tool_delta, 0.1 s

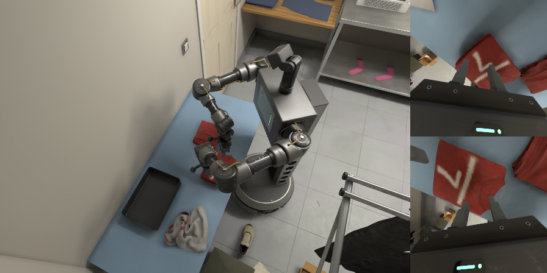R 18 1422 739, -10 99 -13, -21 10 97, 44. L -66 1424 611, 6 100 3, -21 -2 98, 43. Base. Camera 1573, -5 85 52, 100 6 0

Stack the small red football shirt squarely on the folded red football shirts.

R510540493495496507500 L492517498499502507500 B500500500
